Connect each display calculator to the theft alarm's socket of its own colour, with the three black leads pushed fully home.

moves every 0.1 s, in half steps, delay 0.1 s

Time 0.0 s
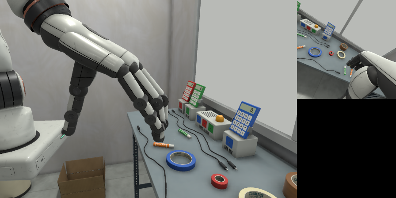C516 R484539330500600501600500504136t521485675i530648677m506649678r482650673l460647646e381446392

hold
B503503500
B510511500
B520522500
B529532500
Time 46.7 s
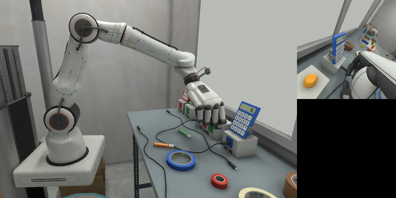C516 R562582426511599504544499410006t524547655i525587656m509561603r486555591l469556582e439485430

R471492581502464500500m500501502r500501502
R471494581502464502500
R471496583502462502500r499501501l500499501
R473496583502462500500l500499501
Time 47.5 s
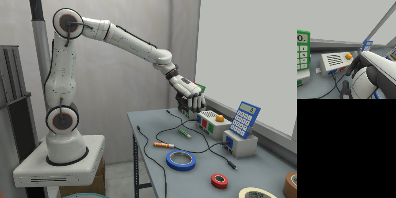C516 R551580461507599508583499445006t524547655i525587656m509562605r486557594l470555584e426483430

R475502581502462502500
R473502581502464500500
R473504583502464500500
R473506583502464500500
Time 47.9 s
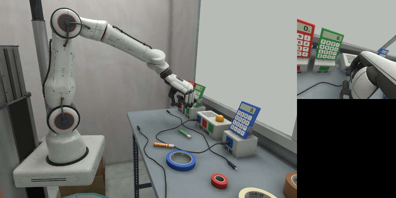C516 R544581479503600509595499470006t524547655i525587656m509562605r486557594l470555584e424482430

R473510581504464502500
R473512581504464502500
R475514581502464500500
R476514573502466500500
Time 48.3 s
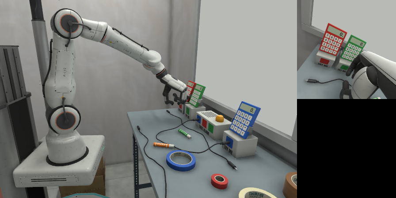C516 R538583498500600510600500498006t524547655i525587656m509562605r486557594l470555584e425483432

R478514565502470500500
R484510549504478500500
R491506530504486502500
R496500514
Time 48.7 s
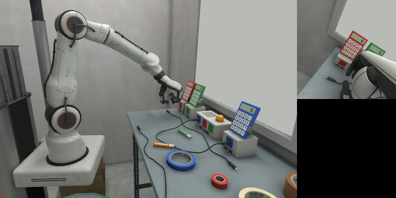C516 R533587512499600509598500520006t524547655i525587656m509562605r486557594l470555584e428483435

R498500502502498500500
hold
R500498498
R500498500
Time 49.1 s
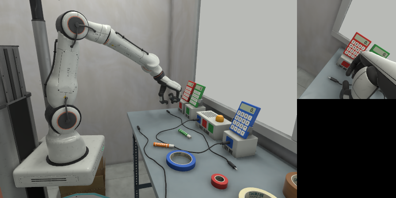C516 R533587514498600510597500523006t524547655i525587656m509562605r486557594l470555584e428483436

R498510504
R498524512500498500500
R499546522
R497560528502498500500
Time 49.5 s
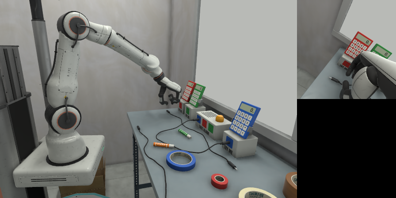C516 R533591516498600510597500524006t524547655i525587656m509562605r486557594l470555584e431484439

R497560520502498500500
R498546510
R498528504
R498514500
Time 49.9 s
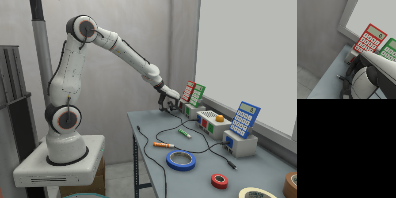C516 R532603520497599510597500525006t524547655i525587656m509562605r486557594l470555584e436486443

R498504498
hold
hold
R500502498t500504500i500495500
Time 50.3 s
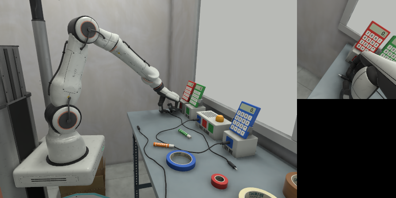C516 R532604520498599510597500525006t524547654i525587656m509562605r486557594l470555584e436486443

R500504498
hold
Rt500502501i500496501
Rt500502501i500496501
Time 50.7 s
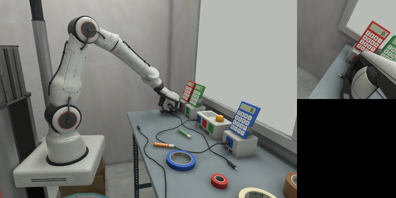C516 R533604521498599510597500525000t524551654i526582656m509562605r486557594l470555584e436487443

Rt500502501i500496501
R498504496t501503498i501497498
Rt502512493i502488492m500500496r500501497l501501497
Rt503521488i504480487r500500496l501501496
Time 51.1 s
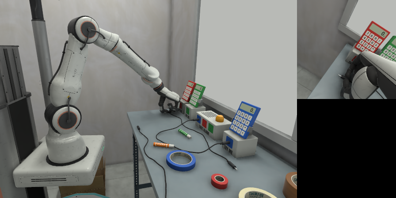C516 R532604520498599510597500525000t525553653i526579656m509562604r486557593l470556584e436487443

R498500498t503523487i504479486m500500495r500500496
R496486498t503523488i504478487m500500495r500500496l501501496
R492470498500504500500i503478487r500500496
R474456503500512500500m500500496r500501496l501501497
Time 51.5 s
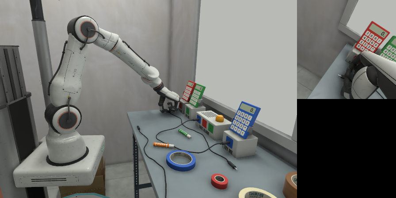C516 R532602520498599510597500524000t524554653i528578656m509562597r486557587l470557579e435486442

R450452510500520500500i503478486m500500496r500501496l500501497
R437458520500528500500
R433466532500534502500m500500496r500501496l500501497
R442476550500534502500m500501496r500501496l500501497
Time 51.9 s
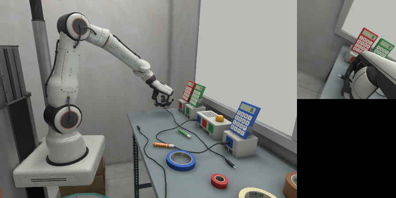C516 R521594524500599511600499507000t524554653i527578656m509562594r486558584l469558576e428484440

R454482568500534502500
R465488577498536502500t504523488m500502498r499502498l500501498
R473490583498536502500
R475492585500536502500
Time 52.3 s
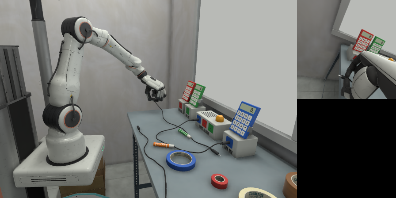C516 R512590538503599511598500479000t524554653i527579656m509564590r486559580l469560573e428486448

R478494575500536502500t505522487m500500499r500502499
R489496540500536500500
R504498502502534500500
R517500473502534502500
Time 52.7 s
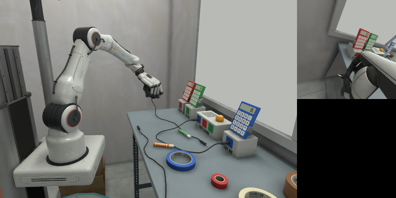C516 R510589551506599509588499453000t524554653i527579656m509564589r486561579l469560572e432494465

R523502457500534502500
R524502453500536500500
R522502453500536500500
R522502453500534500500
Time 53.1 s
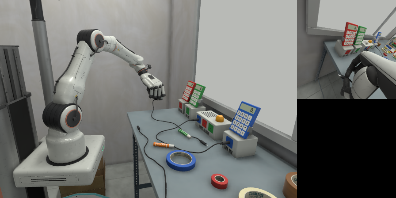C516 R515590541508599508570500429000t524554653i527579656m509564589r486561579l469560572e436496468

R522502449500536500500
R520502449498536500500
R520502449498536500500
R518502449498536500500
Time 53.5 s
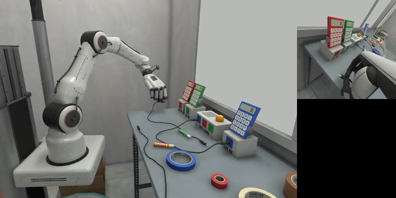C516 R520590530510599506548500412000t524554653i527579656m509564589r486561579l469560572e441498468

R518502449500534500500
R516502453500532500500
R513502458498528500500
R509500468498522500500
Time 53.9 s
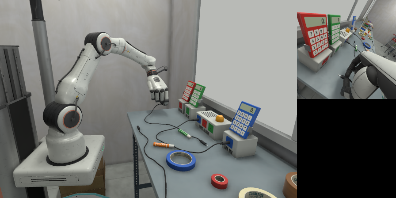C516 R523591521511599504527501404000t524554653i527579656m509564589r486561579l469560572e444499468

R505498480500514500500
R502498490
hold
hold
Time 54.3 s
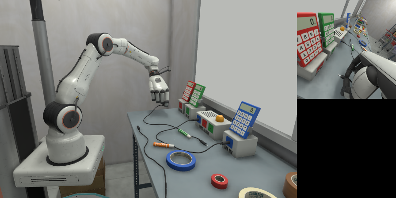C516 R525591517512599503519500402000t524554653i527579656m509564589r486561579l469560572e446500467

R510502502498502500500
R524508503498504500500
R542512507500506502500
R554512510500506500500
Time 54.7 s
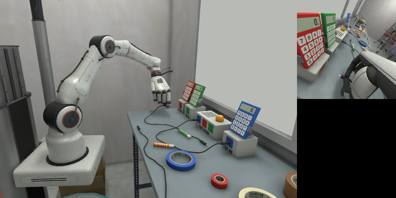C516 R528592518511599501517499401000t524554653i527579656m509564589r486561579l469560572e448502469

R558508512500504500500
R550504510
R534498505
R520498503502500498500
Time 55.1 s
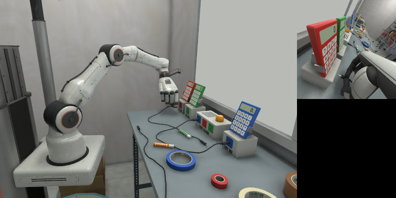C516 R540594521510599501514499401000t524554653i527579656m509564589r486561579l469560572e457511475

R512496504
R508498502
R504498500
hold
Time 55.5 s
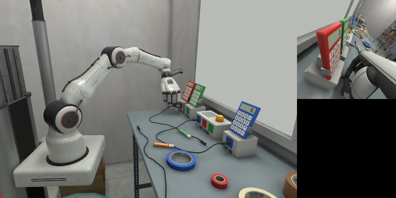C516 R543594521511599501514500401000t524554653i527579656m509564589r486561579l469560572e459514476

hold
R504498498500502498500
R508498498500506498500
R510498500500508500500
R512496500500508500500
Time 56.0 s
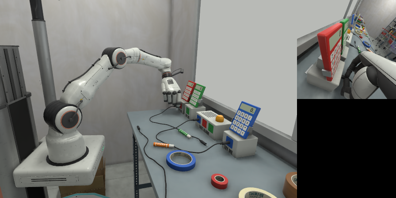C516 R544595522511599501511500401000t524554653i527579656m509564589r486561579l469560572e460515476

R514496498500508500500
R516496497502506500500
R516498497502506500500
R514496498500506500500
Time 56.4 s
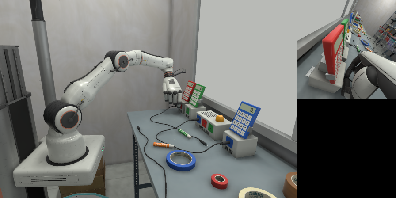C516 R546594522511599501506500400000t523554653i527579656m509564589r486561579l469560572e462519478

Rt507522488
Rt506522487
hold
hold
R504498496500494500500
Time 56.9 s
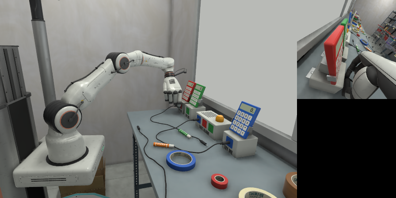C516 R546594522511599500503500400000t521555653i527579656m509564589r486561579l469560572e463521479

R500500494500488500500
R496500496500486500500
R494500496500490500500
R494500496500494500500
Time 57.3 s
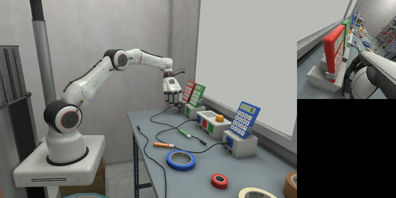C516 R546594522512599501512500401000t523554653i527578656m509564589r486561579l469560572e461516477

hold
hold
R498500498t503517491i503483490
Rt501506497i501494497
R498500498t500499500i501500500
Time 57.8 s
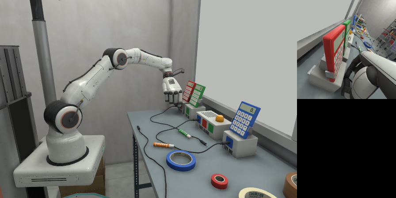C516 R546594522512599501513500401000t523554653i526579656m509564589r486561579l469560572e460516477

Ri501501500
Rt500498500i500502500
R498498498t500498500i499502500
R494488498t501494500i499506500m500499503r500499502l500499502
